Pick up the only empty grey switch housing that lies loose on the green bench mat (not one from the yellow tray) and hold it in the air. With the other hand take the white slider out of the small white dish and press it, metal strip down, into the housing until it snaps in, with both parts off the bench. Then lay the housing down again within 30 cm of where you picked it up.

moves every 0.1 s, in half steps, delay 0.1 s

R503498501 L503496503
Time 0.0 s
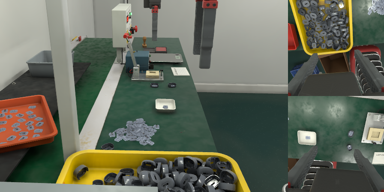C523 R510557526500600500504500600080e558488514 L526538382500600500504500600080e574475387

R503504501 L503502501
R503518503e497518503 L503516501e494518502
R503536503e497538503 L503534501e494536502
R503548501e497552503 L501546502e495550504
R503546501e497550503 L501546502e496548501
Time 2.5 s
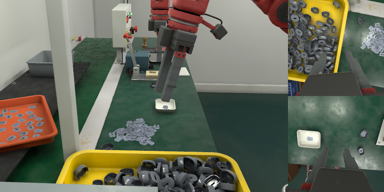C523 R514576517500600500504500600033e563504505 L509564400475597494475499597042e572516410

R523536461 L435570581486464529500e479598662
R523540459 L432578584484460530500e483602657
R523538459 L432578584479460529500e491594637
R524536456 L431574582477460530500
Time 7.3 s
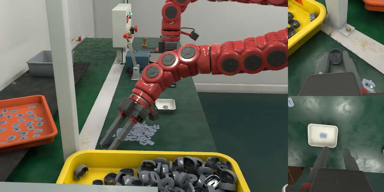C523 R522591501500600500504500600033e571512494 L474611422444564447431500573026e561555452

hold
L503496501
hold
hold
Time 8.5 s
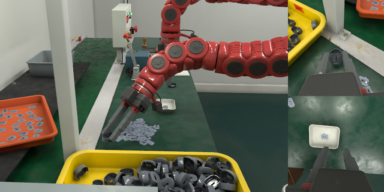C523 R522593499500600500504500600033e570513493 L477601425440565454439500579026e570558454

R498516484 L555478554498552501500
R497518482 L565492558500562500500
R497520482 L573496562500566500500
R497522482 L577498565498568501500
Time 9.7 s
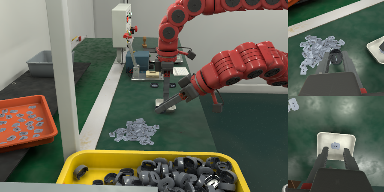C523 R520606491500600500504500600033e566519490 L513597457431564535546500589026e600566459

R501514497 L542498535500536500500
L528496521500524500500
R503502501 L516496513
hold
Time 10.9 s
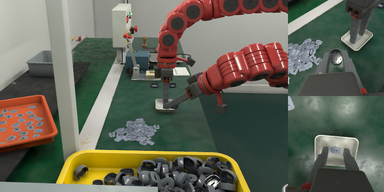C523 R519611491500600500504500600033e565522490 L522597464443564552568501574026e600566456

hold
hold
R500498500500500500486
hold
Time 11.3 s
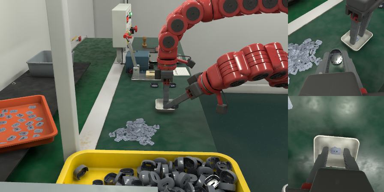C523 R520612491500600500504500600032e565522490 L522597464443564552568501574026e600566456

hold
R503498501
hold
hold
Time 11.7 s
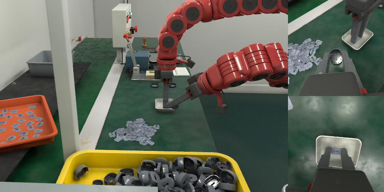C523 R519612491500600500504500600022e565522490 L522597464443564552568501574026e600566456

R503476501
R502448499
R502412495500494500500
R506392489500486500500
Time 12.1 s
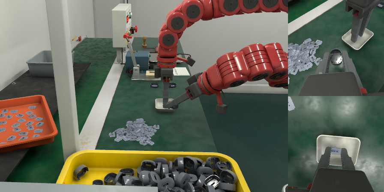C523 R519609491500600500504500600022e566520490 L522597464443564552568501574026e600566456

R507394474500466500500e515454477 Le497500499
R508412460499448498500
R508442454502436499500
R512464448502432499500
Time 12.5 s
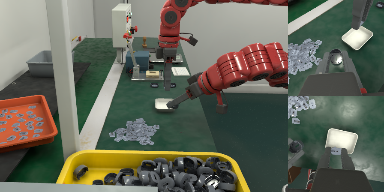C523 R520591487499600499487500599022e569511486 L522597464443564552568501574026e600565456

R511476440500432500500
R514482430500434500500
R514488426500442500500
R515494428500450500500
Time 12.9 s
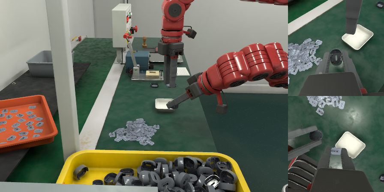C523 R521586476500600500448500586022e570509480 L522597464443564552568501574026e600565456

R513498439498464501500
R510500453497476499500
R507500474
hold
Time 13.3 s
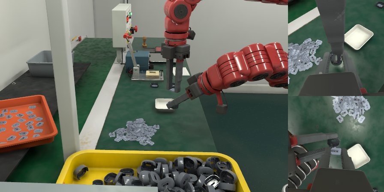C523 R523586465500600500428500570022e572508473 L522597464443564552568501574026e600565456

hold
hold
R503510501501498502500
R501524504503498503500
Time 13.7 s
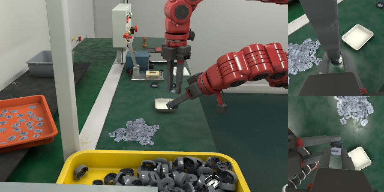C523 R523586463501600499427501569022e571508473 L522597464443564552568501574026e600565456

R501538504
R501538504
R501532502
R501522502
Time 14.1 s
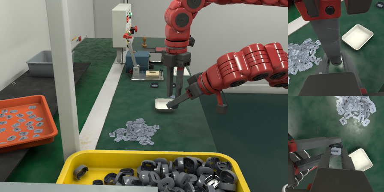C523 R523592464500600501427499568022e571512472 L522597464443564552568501574026e600565456

R503512501
R503506501
hold
hold
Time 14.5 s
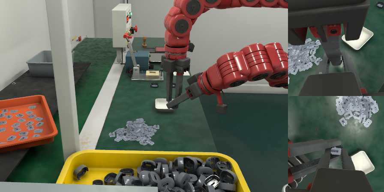C523 R523595464499600501427499568022e571513473 L522597464443564552568501574026e600565456

hold
R503496501500498500510
R503498501500498500507
R503498501
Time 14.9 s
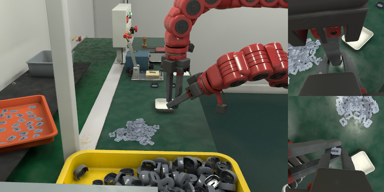C523 R523595464499600501426499568022e571513473 L522597464443564552568501574026e600565456

hold
R501496502
R495496508
R487494516
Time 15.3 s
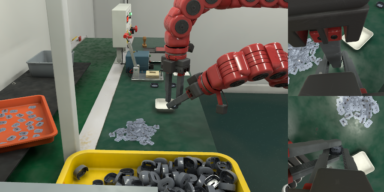C523 R523595464500600501426499567029e571513473 L522597464443564552568501574026e600565456

R484496519
R486498518
R494504511
R500508504
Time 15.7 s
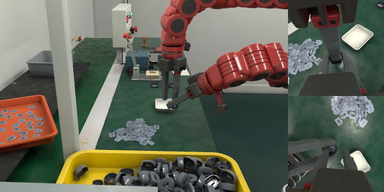C523 R520595466500600501426499567029e568514475 L522597464443564552568501574026e600565456

R501510502
R503510501
hold
R503502501
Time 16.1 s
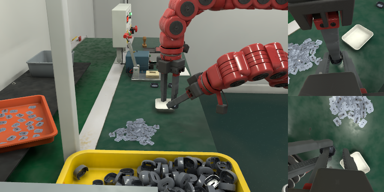C523 R520597467500600501426499567029e568515475 L522597464443564552568501574026e600566456

hold
hold
R503506501 L502492499
R503512501 L502490499
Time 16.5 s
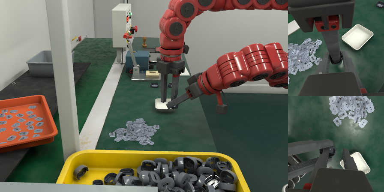C523 R520597467500600501426499567029e567515475 L522597464443564552568501574026e600566456

R503516503 L501484502500500500500
R501518504 L501482502
R503508503 L501486502
R503500503 L503494501503500503500
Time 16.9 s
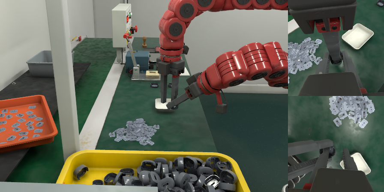C523 R520598467500600500426500567029e567515476 L522597464444566551568500574026e599565456

R505498502
R504500500
hold
hold
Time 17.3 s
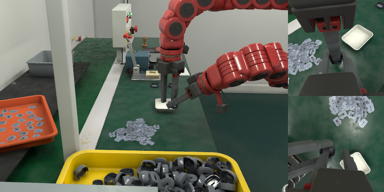C523 R520598467500600500426499567029e567515476 L522597464443564552568500574026e600565456

hold
R503482501
R503464501 L503498501
R503442501 L503506501
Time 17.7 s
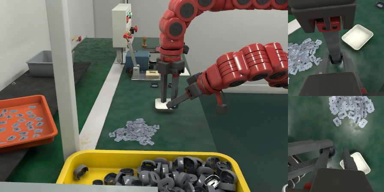C523 R520597467500600501426499567029e567515475 L522597464443564552568500574026e600565456

R501434504 L503516501
R496448517 L503528501
R486470535501500502511 L503536501
R475488563 L503546501499500498500
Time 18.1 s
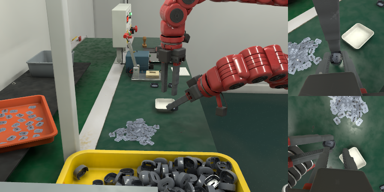C523 R520587467499600501426499567029e568510475 L522600464443564552568500574026e600567456

R469490581 L503550503
R468490583 L503546503
R472490573 L503534501497498499500
R480492553 L503520503
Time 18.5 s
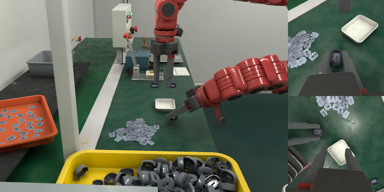C523 R514586481499600501426499568040e563509485 L522609464444565552568499574026e602572455

R487494537 L505510502
R493496522 L503504501
hold
hold
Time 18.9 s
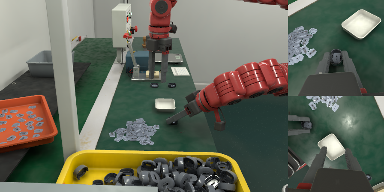C523 R511585487499600501426499567040e561509489 L522611465444565551567500574026e603572455

hold
L503498501500500500518
hold
hold
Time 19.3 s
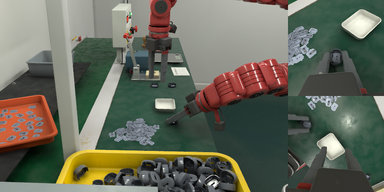C523 R511585487499600501426498567040e561509489 L522611465444565551567500574031e603572455

hold
hold
Le498510490
Le503522480
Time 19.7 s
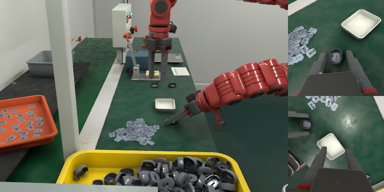C523 R511585487499600501426498567040e561509489 L522611465444565551567500574044e603572455

Le506532470
Le507532467
Le505532464
Le505528462
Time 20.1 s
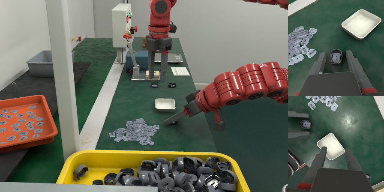C523 R511585487499600501426498567040e561508489 L522611465444565551567500574044e604577451

Le506526459
Le505524457
Le504522455
Le502518454
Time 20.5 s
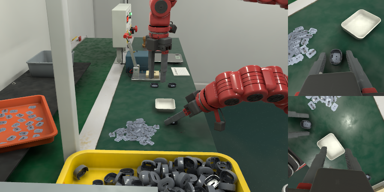C523 R511585487499600501426498567040e561508489 L522611465444565551567500574044e606581445

Le502514454
Le501510452
Le500506451
Le500502451
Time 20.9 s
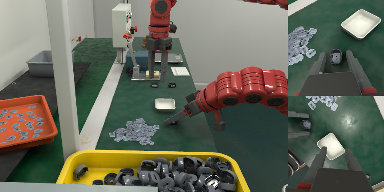C523 R511585487499600501426498567040e561509489 L522611465444565551567500574044e607585437

Le498500451
Le498496451
Le498492449
Le496488452
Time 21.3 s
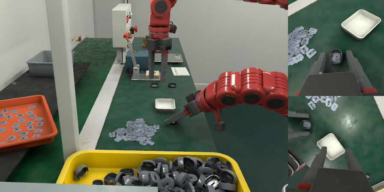C523 R511585487499600501426498567040e561509489 L522611465444565551567500574044e607585428

L503500501e496484452
Le495480455
Le494476457
Le493474460
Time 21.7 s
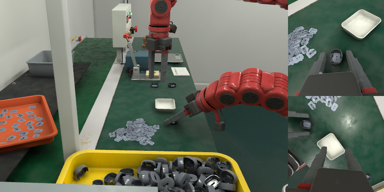C523 R511585487499600501426498567040e561508489 L522611465444565551567500574044e607581417

Le494470462
Le493466464
L504490499
L509474495e493470477
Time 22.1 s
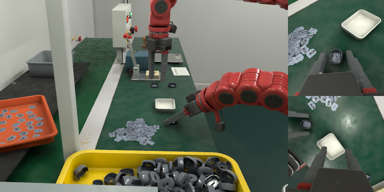C523 R511585487499600501426498567040e561509489 L522611465444565551567500574044e606576411

L518448486496500495500
L530428478492502490500
L536420471488502485500
L537430468485500482500
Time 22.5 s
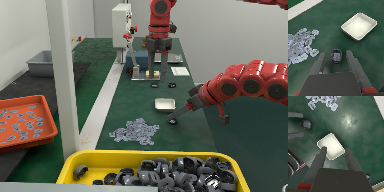C523 R511585487499600501426498567040e561509489 L525604462445567550567500574044e606570407

L533444474485500484500
L524458480489500487500
L517474489495502491500
L509484495
